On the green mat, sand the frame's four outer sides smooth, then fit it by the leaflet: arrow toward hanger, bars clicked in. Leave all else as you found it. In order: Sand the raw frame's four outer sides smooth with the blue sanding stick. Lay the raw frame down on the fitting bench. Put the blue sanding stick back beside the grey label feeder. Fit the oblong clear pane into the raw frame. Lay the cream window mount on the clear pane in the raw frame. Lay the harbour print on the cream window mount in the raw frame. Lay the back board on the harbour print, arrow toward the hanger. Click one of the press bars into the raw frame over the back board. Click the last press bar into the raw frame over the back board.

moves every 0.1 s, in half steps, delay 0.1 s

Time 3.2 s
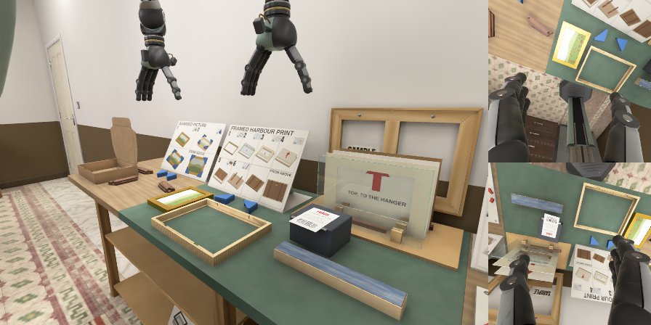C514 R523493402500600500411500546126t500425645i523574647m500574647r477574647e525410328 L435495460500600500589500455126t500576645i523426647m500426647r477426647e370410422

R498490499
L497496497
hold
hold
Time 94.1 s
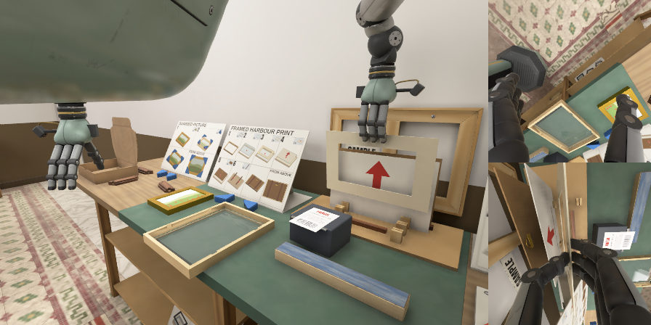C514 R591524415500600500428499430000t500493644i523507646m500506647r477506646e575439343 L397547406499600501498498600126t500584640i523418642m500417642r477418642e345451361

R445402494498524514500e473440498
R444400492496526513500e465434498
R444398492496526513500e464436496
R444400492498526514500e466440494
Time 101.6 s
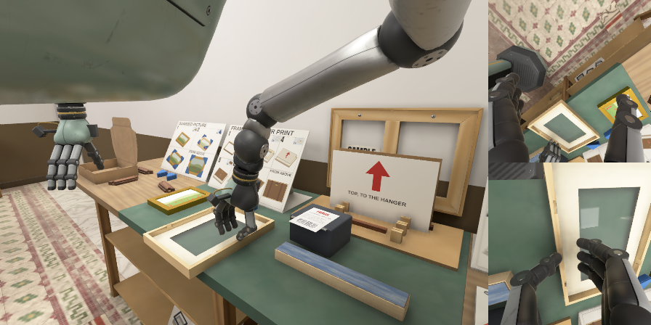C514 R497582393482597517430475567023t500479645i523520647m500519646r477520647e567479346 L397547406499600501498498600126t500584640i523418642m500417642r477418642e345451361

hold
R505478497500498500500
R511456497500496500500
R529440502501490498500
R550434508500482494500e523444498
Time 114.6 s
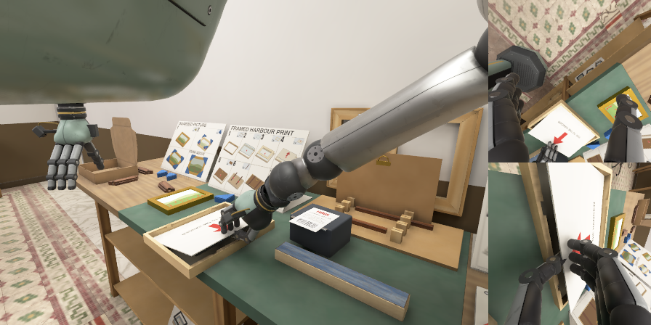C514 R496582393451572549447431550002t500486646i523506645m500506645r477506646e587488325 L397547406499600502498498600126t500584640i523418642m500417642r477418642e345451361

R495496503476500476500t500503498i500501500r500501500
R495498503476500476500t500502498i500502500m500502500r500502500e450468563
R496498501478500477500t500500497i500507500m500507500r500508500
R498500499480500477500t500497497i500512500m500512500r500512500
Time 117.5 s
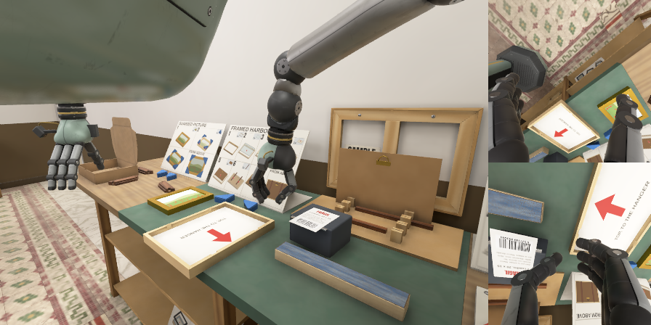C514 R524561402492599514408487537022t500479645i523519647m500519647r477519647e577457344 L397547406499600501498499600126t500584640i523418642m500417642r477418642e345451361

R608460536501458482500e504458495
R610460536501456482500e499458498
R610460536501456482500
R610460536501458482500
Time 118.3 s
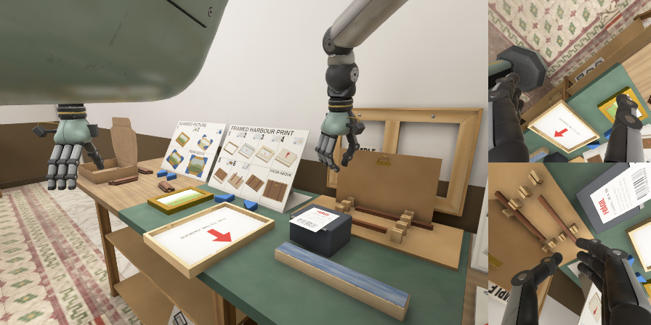C514 R573543419510599514404513473022t500480645i523519647m500519647r477519647e578442341 L397547406499600502498498600126t500584640i523418642m500417642r477418642e345451361

R611462534501458482500e488514513
R606466535501458482500e485526516
R595478530501462484500
R579488523500468485500
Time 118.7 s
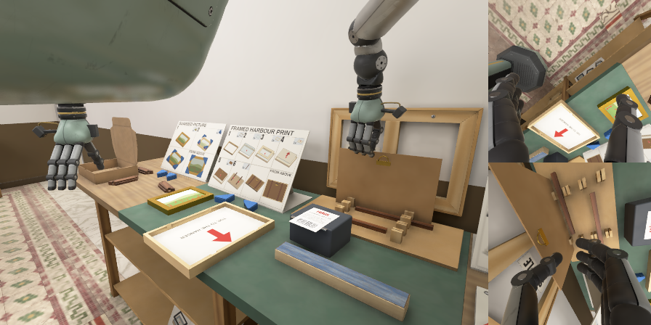C514 R597535427517597518420524445021t500480645i523519647m500518647r477518647e578445342 L397547406499600501498498600126t500584640i523418642m500417642r477418642e345451361

R558490517501478488500e473528521
R536494511502486492500
R518500501501492496500
R505498497
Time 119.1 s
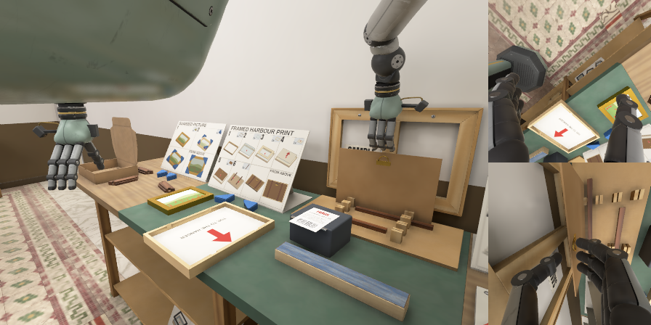C514 R610534432521595522433530432021t500480645i523519647m500518647r477518647e574449346 L397547406499600501498498600126t500584640i523418642m500417642r477418642e345451361

hold
hold
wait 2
R498500493
hold
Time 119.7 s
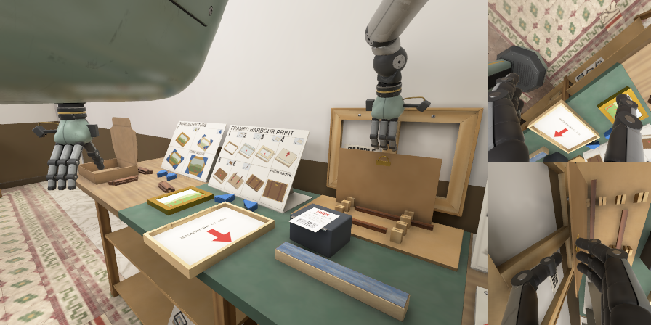C514 R611534432521595522434530431021t500480645i523519647m500518647r477518647e574449346 L397547406499600501498498600126t500584640i523418642m500417642r477418642e345451361

hold
hold
R500512494
R502526494501502502500t500501500i500498500m500498500r500498500
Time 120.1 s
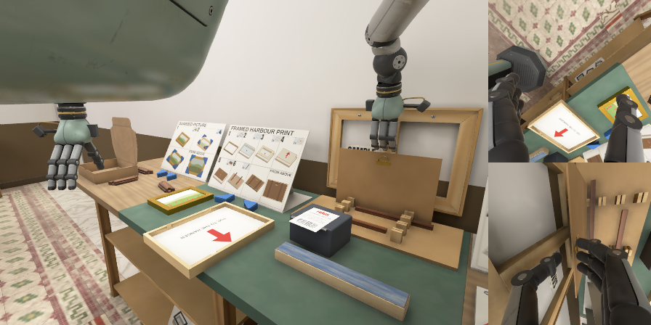C514 R611534432521595522434531431021t500480645i523519647m500518647r477518647e574449346 L397547406499600501498498600126t500584640i523418642m500417642r477418642e345451361

R502532494t500502500m500499500
R499530496t500508498i500495499m500496499r500495499
R499526496t500502500i500498500m500499500r500499500
R499518496t500505498i500496499m500496499r500496499
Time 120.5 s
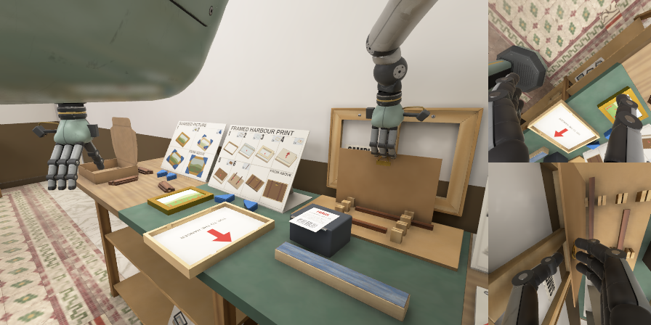C514 R611541432520595522433530432017t500482644i523516647m500517646r477516647e574453346 L397547406499600501498499600126t500584640i523418642m500417642r477418642e345451361

R497510495t500499501i500501500m500500501r500501500
Rm500501500
R499498496
Rt500500501i500499500m500498500r500499500
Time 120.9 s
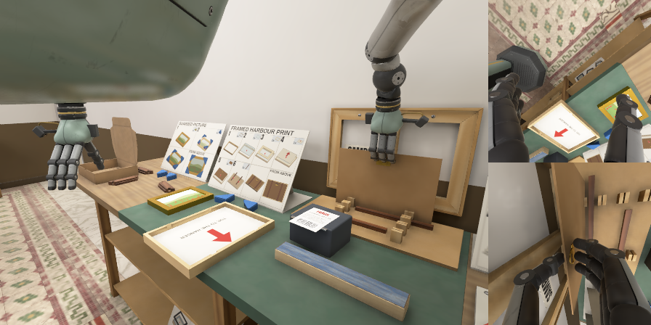C514 R611543432520595522433530432014t500483645i523515646m500515646r477516646e573455346 L397547406499600501498498600126t500584640i523418642m500417642r477418642e345451361

Rt500504500i500496500m500496500r500495500
R500498494t500505500m500496500
Rt500505500i500496500m500495500r500495500
Rt500505500i500495500m500495500r500495500
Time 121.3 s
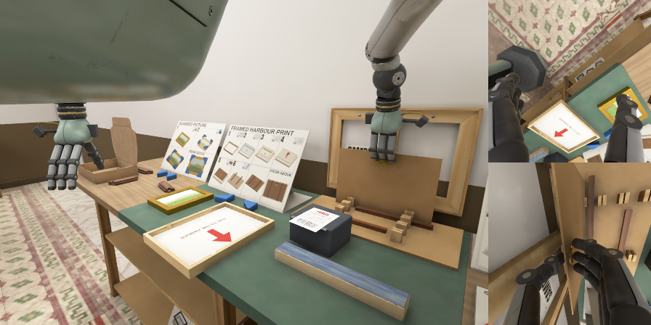C514 R611543432520595522433530432008t500486645i523512646m500512646r477512646e573455346 L397547406499600501498499600126t500584640i523418642m500417642r477418642e345451361

Rt500505500m500495500r500495500
Rt500505500i500495500m500495500r500495500
Rt500500499i500495500m500499500r500500499
Rt500507497i500498499m500497498r500496498
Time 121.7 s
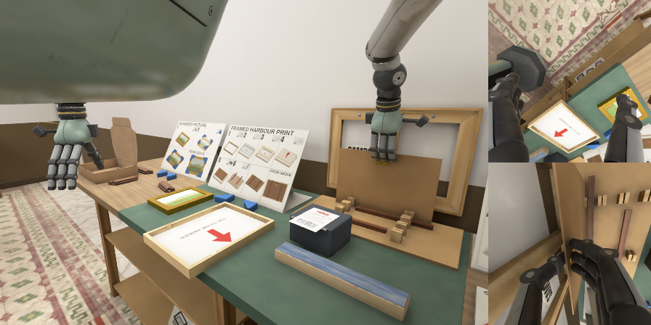C514 R611543432520595522433530432001t500489646i523508647m500508647r477508647e573455346 L397547406499600501498498600126t500584640i523418642m500417642r477418642e345451361

Rt500519490i500492496m500491496r500490496
Rt500530482i500487493m500485493r500485493
Rt500531480i500484492m500483492r500483492
hold
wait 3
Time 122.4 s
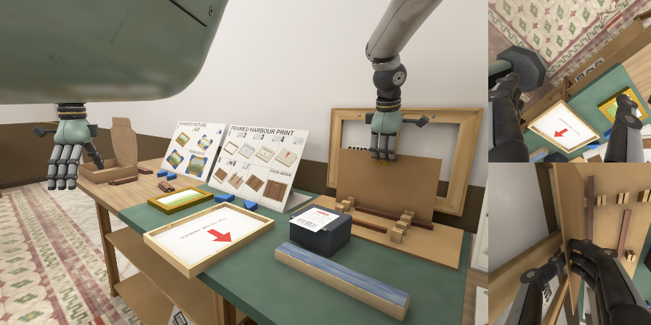C514 R611543432520595522433530432000t500491645i523507646m500507646r477507646e573455346 L397547406499600501498499600126t500584640i523418642m500417642r477418642e345451361

R501496498
hold
R501496496
hold
hold
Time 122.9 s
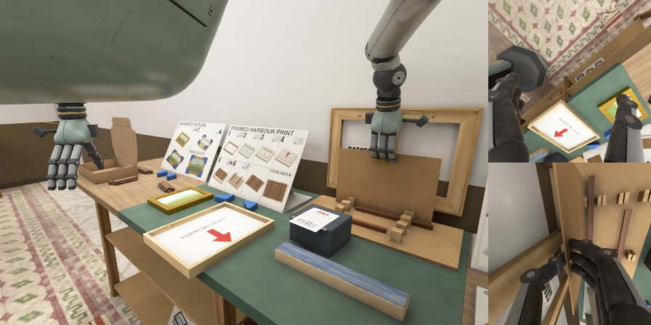C514 R611543432520596522433530432000t500491645i523507646m500507646r477507646e573455347 L397547406499600501498499600126t500584640i523418642m500417642r477418642e345451361

R501476496
R500456494500500500500
R494442486492500506500
R487438480486500513500
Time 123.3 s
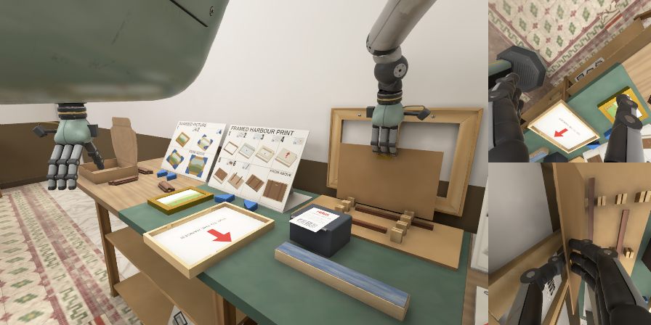C514 R611538431519596521433528431000t500491645i523507646m500507646r477507646e573453346 L397547406499600501498499600126t500584640i523418642m500417642r477418642e345451361

R476428481487504515500
R468420482489508516500
R462406479492512514500t500527483i500483491m500482491r500482491
R459394476494516513500e489428495
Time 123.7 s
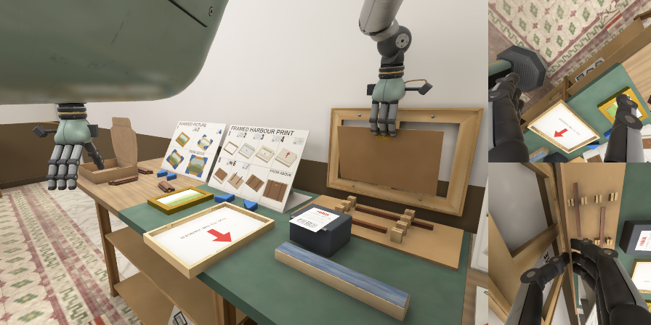C514 R606522429508599511428514432000t500493643i523507646m500507647r477508647e563449352 L397547406499600501498499600126t500584640i523418642m500417642r477418642e345451361

R456390473497520512500e503410482
R451392469499520512500e494428486
R446392470498520514500e482440491
R438396469498520514500e481434486
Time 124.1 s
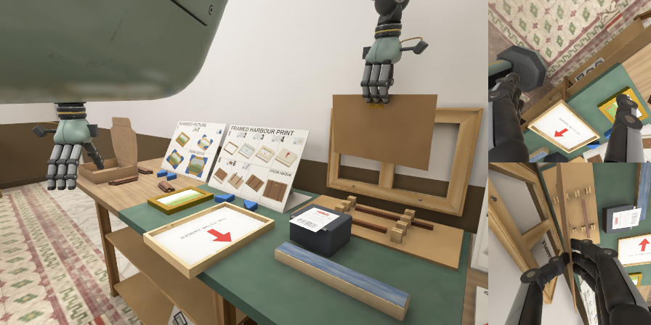C514 R596497424501600509418506443000t500493643i523507646m500507646r477507647e562432349 L397547406499600502498498600126t500584640i523418642m500417642r477418642e345451361

R425404465496522513500e493418467
R409416463496522515500e502412451
R395434459497522516500e514422444
R385452458497524516500e518440445
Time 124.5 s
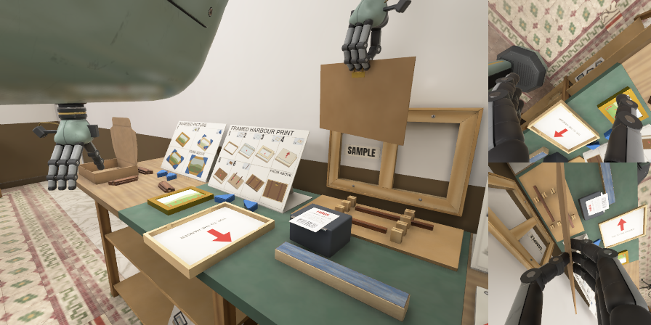C514 R578477418492599508410496457000t500493643i523507646m500507646r477507647e562413341 L397547406499600501498499600126t500584640i523418642m500417642r477418642e345451361

R380476463497522516500e519462456
R374490467498520514500e521484471
R377498472496520513500e520502487
R382498476496520513500e512504493
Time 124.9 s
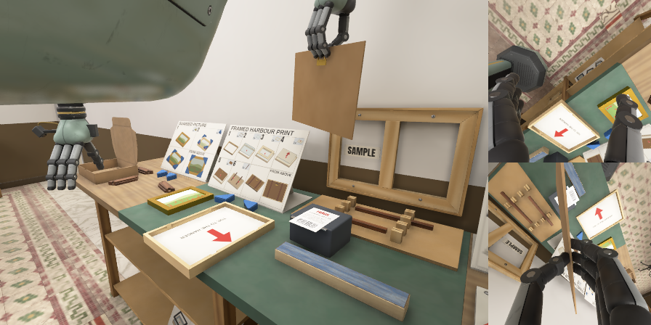C514 R551472411483598508405486473000t500493643i523507646m500507646r477507647e568404329 L397547406499600501498498600126t500584640i523418642m500417642r477418642e345451361

R388500478498520514500e506500495
R387498480498520514500t500526484
R394498484498520514500
R400502487498518514500
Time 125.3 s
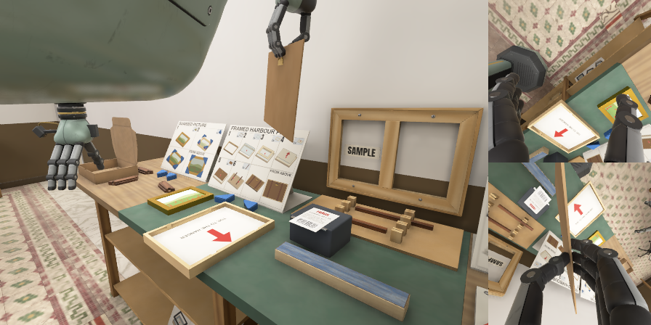C514 R525472407476597509403477488000t500493643i523507646m500507646r477507647e570404328 L397547406499600501498499600126t500584640i523418642m500417642r477418642e345451361

R404514493497520516500
R410528494497522516500
R423550498497524516500
R437568500497524516500
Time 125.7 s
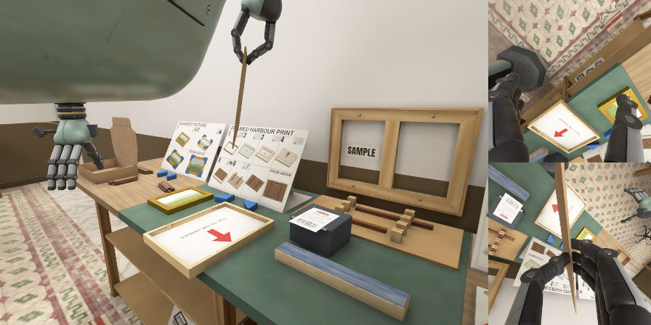C514 R504477406468594512406467503000t500493643i523507646m500507646r477507647e570410333 L397547406499600501498499600126t500584640i523418642m500417642r477418642e345451361

R456588502497522516500
R474598505500520515500
R483604508500520515500
R486608506498520514500e516572517
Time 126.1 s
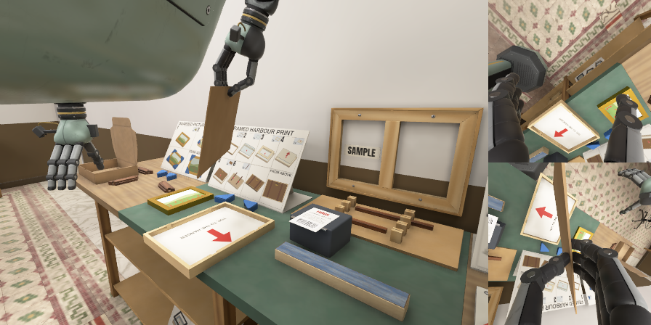C514 R495497408461590517411458519000t500493643i523507646m500507646r477507647e573424339 L397547406499600501498499600126t500584640i523418642m500417642r477418642e345451361

R484608504498520514500t500525485m500481490r500481490
R482606503499520512500
R482598499499518510500
R482584497499516510500
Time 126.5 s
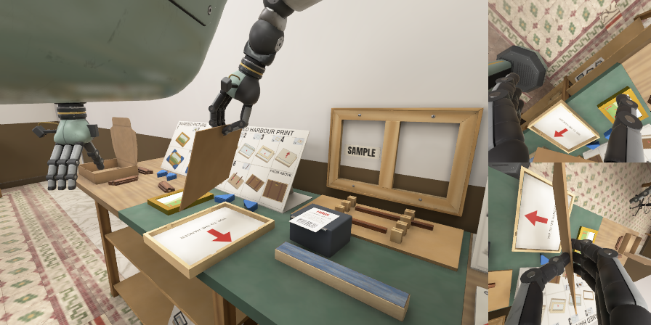C514 R491521410455587521420450533000t500493643i523507646m500507646r477507646e576441343 L397547406499600501498498600126t500584640i523418642m500417642r477418642e345451361

R487560494500512508500e498542506
R493536494501506504500
R497514495501502502500
R499504496
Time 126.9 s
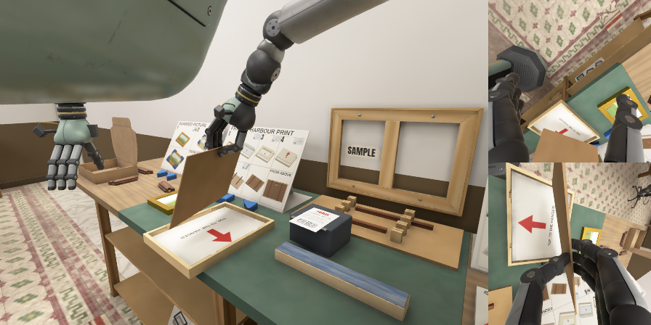C514 R488533410453585524424447539000t500493643i523507646m500507646r477507646e576450344 L397547406499600501498499600126t500584640i523418642m500417642r477418642e345451361

hold
hold
hold
hold
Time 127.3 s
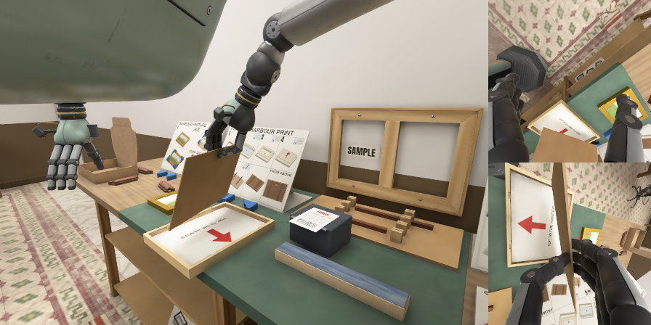C514 R488534410453585524425447539000t500493643i523507646m500507646r477507646e576451344 L397547406499600501498499600126t500584640i523418642m500417642r477418642e345451361

R502496499
hold
Rt500525486i500482490
hold
hold
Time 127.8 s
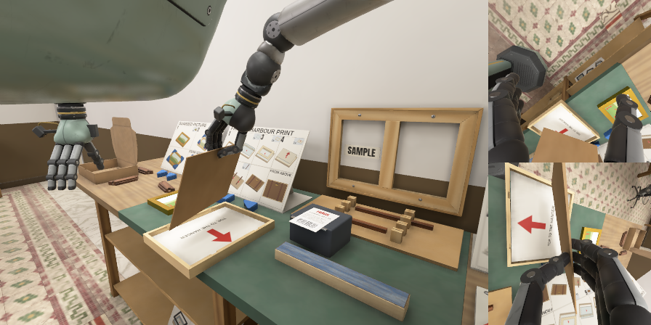C514 R488533410453585524425447539000t500493644i523507646m500507646r477507646e576451344 L397547406499600501498499600126t500584640i523418642m500417642r477418642e345451361

R503498497
R506498495500502500500 L504498499 B500500502
R510498495 L508498500500502500500 B501500504
R512498493502502501500 L512496501 B501500506
R517498492502504501500 L516498503500502500500 B501499508
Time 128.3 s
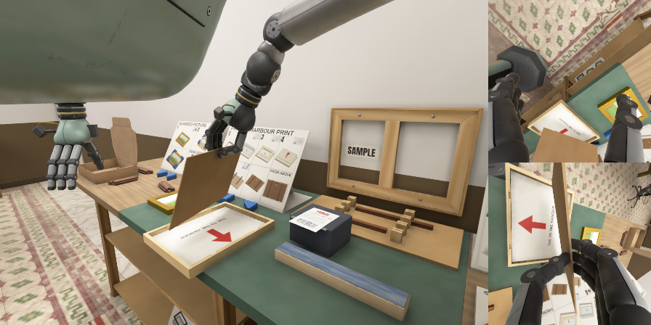C514 R488533410453585524425447539000t500493644i523507646m500507646r477507646e576451345 L397547406499600501498499600126t500584640i523418642m500417642r477418642e345451361

R519498491500504500500 L520498504500504500500 B501499510
R522496490500504500500 L522496504500506500500 B501499512
R524496488500506500500 L523498507500506500500 B501499513
R526498489500506500500 L527498508500506500500 B502499515
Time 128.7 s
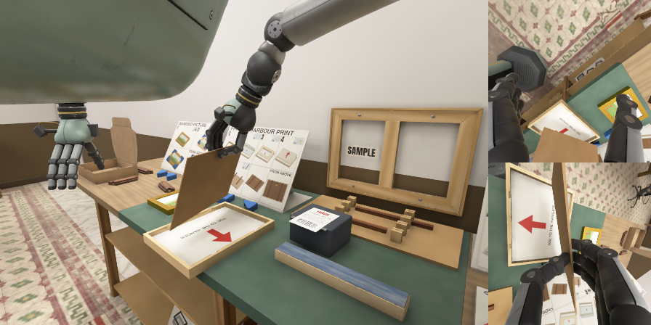C514 R488534410453585525425447539000t500493644i523507646m500507646r477507646e578451346 L397547406499600501498499600126t500584640i523418642m500417642r477418642e345451361

R531498488499506502500 L531498507502506501500 B502499517
R533498487499508502500 L533498510502506501500 B502499519
R536498485500508500500 L535498510500508500500 B503499519
R536498483500508500500 L536498511500508500500 B503499520
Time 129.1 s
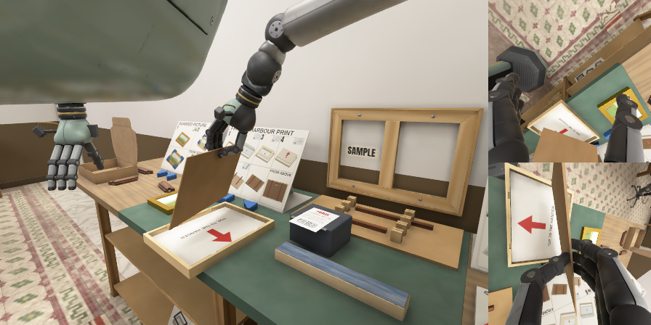C514 R488533410452585524425447539000t500493644i523507646m500507646r477507647e580452348 L397547406498600502498498600126t500584640i523418642m500417642r477418642e346451360

R538498484500508500500e528494477 L536498513500508500500 B503499521
R538498484500508500500t500524486m500480489 L538498513500510500500 B503499522
R540496485500510500500 L540498512500510500500 B503499523
R540500483500510500500 L540500512500508500500 B502499524
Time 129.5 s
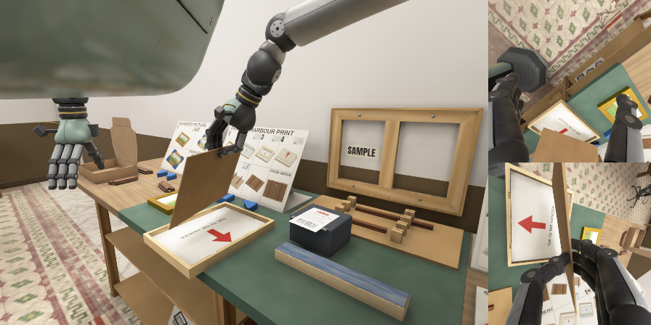C514 R488533410453585524425447539000t500493644i523507646m500507646r477507646e582451352 L397547406498600501498499600126t500584640i523418642m500417642r477418642e347450360

R540498483500508500500 L540496512502510501500 B502499524
R540498483500508500500 L540496512502510501500 B503498524
R540498483500510500500 L540498512500508500500 B503498523
R542498483500510500500 L540500514500508500500 B503499523
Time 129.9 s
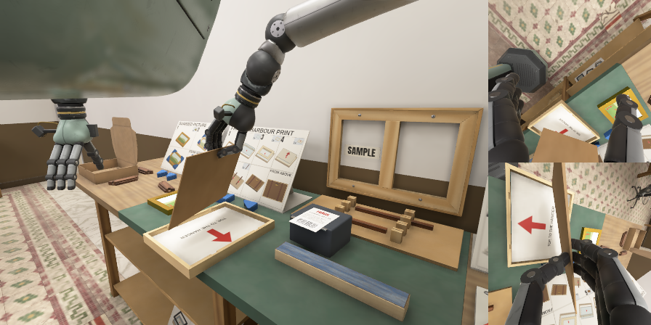C514 R487533410453585524425447539000t500493644i523507646m500507646r477507646e584452355 L397547406498600502498498600126t500584640i523418642m500417642r477418642e348450358

R540498485500508500500 L540498514500510500500 B503499523
R536498485500508500500 L536498511500510500500 B503499522
R536498485500508500500e524498474 L535498510500508500500 B503499522
R536496485500508500500e524496474 L534498512501508498500e531496524 B502499521
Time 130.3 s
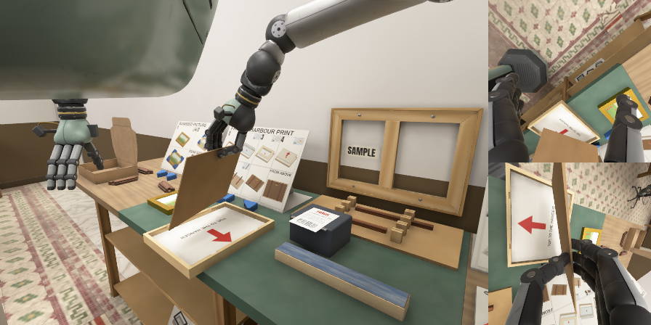C514 R488534410453585524425447539000t500493644i523507646m500507646r477507646e585452358 L396547406498600501498499600126t500584640i523418642m500417642r477418642e349450357

R533496487500508500500e521496477 L532498511501508498500 B502498519
R531496486500508500500e521502477 L531496509502506501500 B502499518
R529500486500506500500e519506478 L529500507500506500500 B502499517
R526498491500506500500t500523487r500480489e518502480 L524498509500506500500 B502499515
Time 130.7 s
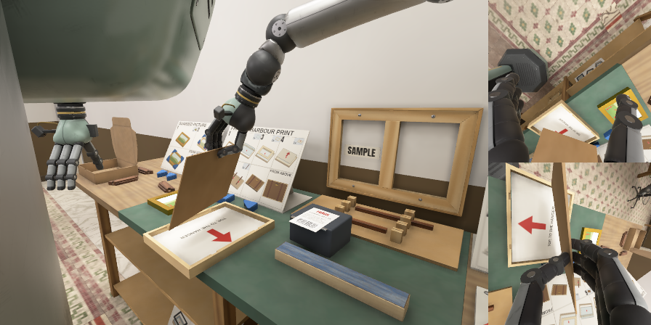C514 R488534410452585524425447539000t500493644i523507646m500507646r477507646e587452361 L396547405498600501497499600126t500584640i523418642m500417642r477418642e350449355

R519496491500506500500 L521496508500506500500 B502499513
R519498491 L519498506500506500500 B502500512
R517500490500504500500 L516502503 B501500510
R512496493502504501500 L513498504502502501500 B501499508
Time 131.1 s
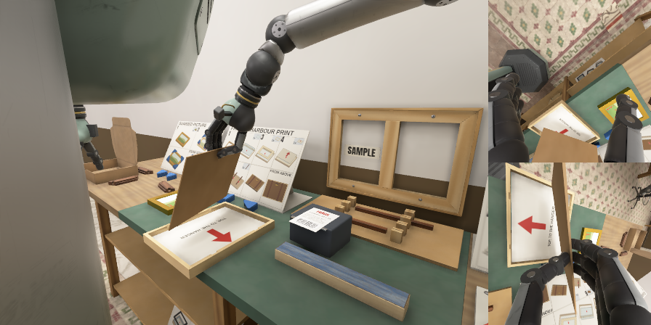C514 R487534410452585524425447539000t500493644i523507646m500507646r477507646e587452362 L396547406498600501498499600126t500584640i523418642m500417642r477418642e351449354

R508496494 L510498501502502501500 B501499506
R507498496 L506498500500502500500 B501500505
R503498497
hold
